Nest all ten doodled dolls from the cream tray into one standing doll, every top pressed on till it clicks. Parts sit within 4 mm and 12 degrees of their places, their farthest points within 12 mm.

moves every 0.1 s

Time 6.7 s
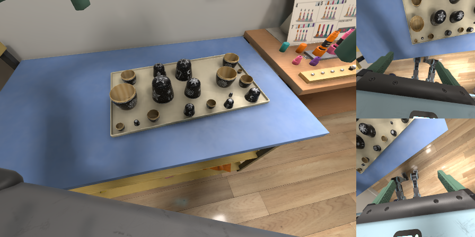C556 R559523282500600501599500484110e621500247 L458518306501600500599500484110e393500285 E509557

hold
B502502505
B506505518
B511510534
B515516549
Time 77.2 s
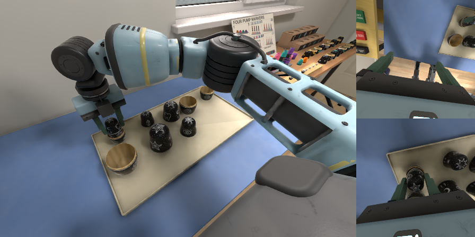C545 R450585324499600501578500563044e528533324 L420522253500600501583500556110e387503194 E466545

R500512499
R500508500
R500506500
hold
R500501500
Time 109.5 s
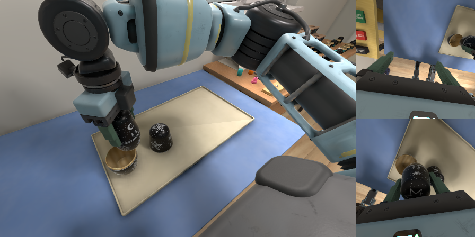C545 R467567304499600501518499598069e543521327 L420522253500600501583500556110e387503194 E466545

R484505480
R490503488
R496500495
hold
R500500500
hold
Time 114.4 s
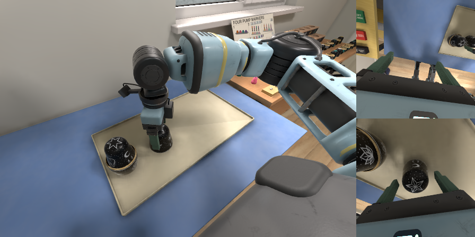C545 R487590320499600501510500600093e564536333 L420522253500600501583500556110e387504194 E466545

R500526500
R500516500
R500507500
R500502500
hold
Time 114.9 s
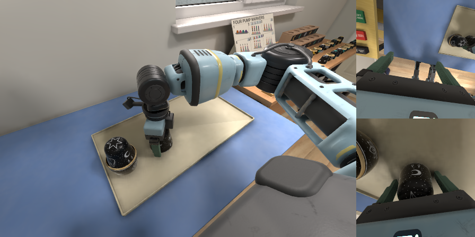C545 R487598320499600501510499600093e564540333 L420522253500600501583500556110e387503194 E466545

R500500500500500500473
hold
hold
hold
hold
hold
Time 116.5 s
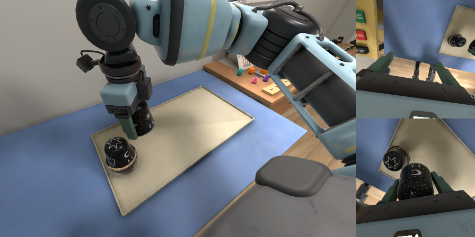C545 R474565309499600501509499600079e551522329 L420522253500600501583500556110e387503194 E466545

R469499473499500500500e466495491
R473500476
R480501483
R488501490
R495500495
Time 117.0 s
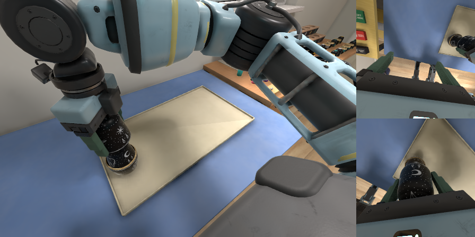C545 R463565299499600500509500600079e537521325 L420522253500600501583500556110e387503194 E466545

R498500498
hold
hold
R501506501500500501500
R501513500500500503500
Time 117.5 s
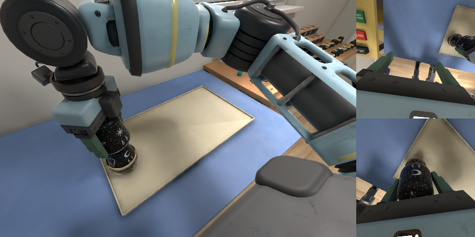C545 R463567299498600500509500600079e537521325 L420522253500600501583500556110e387503194 E466545

R502521500500500506500
R503526500501500507500
R502528500501500505500
R500526500500500503500e506513504
R500519500e503507502
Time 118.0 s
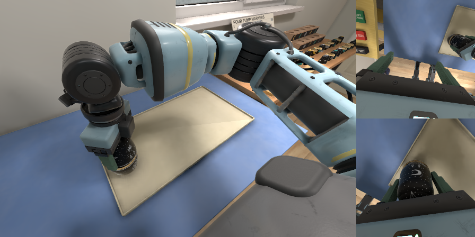C545 R464581299489599501509500600079e542529328 L420522253500600501583500556110e387503194 E466545

R500511500
R498506500500500499500
R495503501500500498500
R497502501499500494500
R500503500499500491500
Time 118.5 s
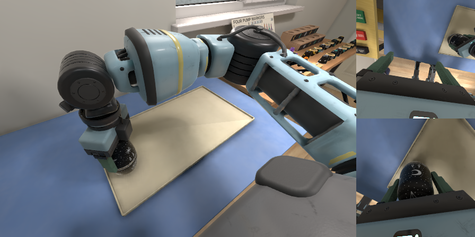C545 R463584300495600500509501600079e539530328 L420522253500600501583500556110e387503194 E466545

R501504500500500494500
R501505499
R501506500
R501508500
hold
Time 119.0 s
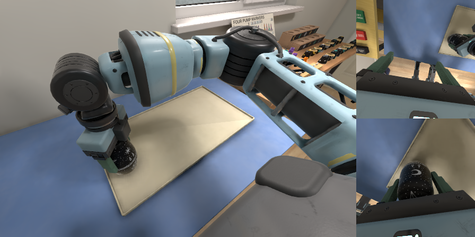C545 R463584300498600500509500600079e536531327 L420522253500600501583500556110e387503194 E466545

hold
R501504500
R501501500
R501496500500500500500
R501493500
R500493499
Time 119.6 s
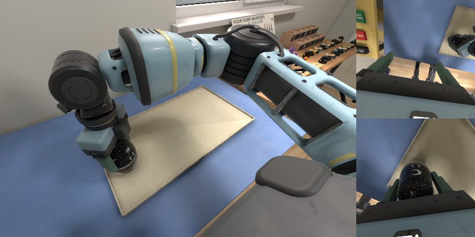C545 R463583299498600500509500600079e537530327 L420522253500600501583500556110e387503194 E466545

hold
R500499500
hold
hold
R500501500
R500503500
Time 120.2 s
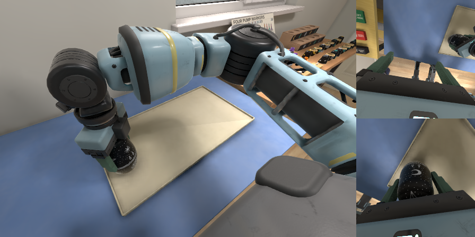C545 R463583299498600500509500600079e537530327 L420522253500600501583500556110e387503194 E466545

R500505500
R500504500
R500502500
R500499500
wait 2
R500500500500500500520
hold
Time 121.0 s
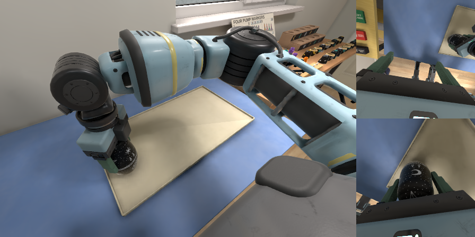C545 R463584299498600500509500600081e537531327 L420522253500600501583500556110e387503194 E466545

hold
hold
R500497500500500500511
R500491500
R502481500
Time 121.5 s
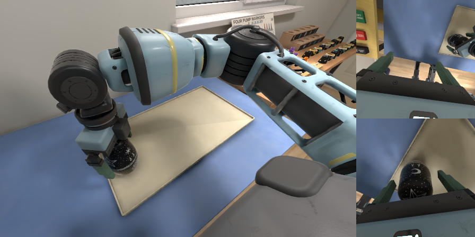C545 R463582299498600500509500600110e537530327 L420522253500600501583500556110e387503194 E466545

R504471500e504481498
R509466499
R514466499
R520470499
R526474498
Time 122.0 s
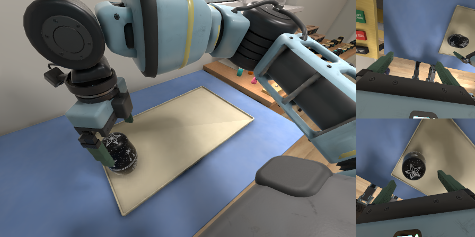C545 R469565299498600500509500600110e542521327 L420522253500600501583500556110e387504194 E466545

R531482497
R533489497
R527494498
R519497498
R511499499
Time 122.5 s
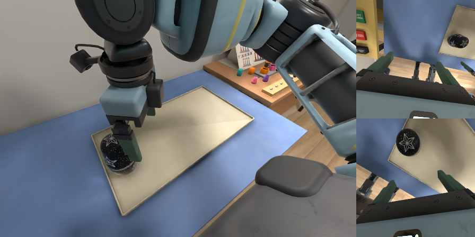C545 R484559298498600500509500600110e555519329 L420522253500600501583500556110e387504194 E466545

Re504498500
hold
hold
hold
hold
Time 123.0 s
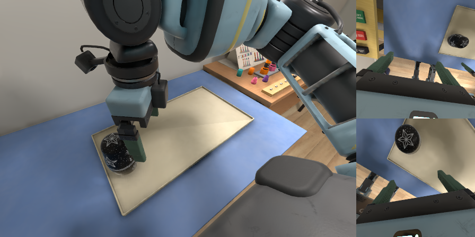C545 R485560298498600500509500600110e556519329 L420523254500600501583500556110e387504194 E466545

hold
hold
hold
hold
hold
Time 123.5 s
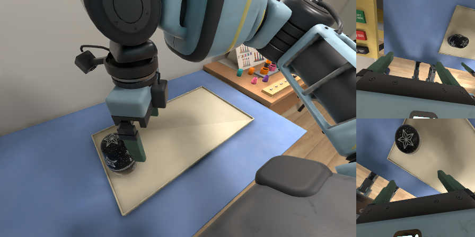C545 R485560298498600500509500600110e556519329 L420522254500600501583500556110e387504194 E466545

done
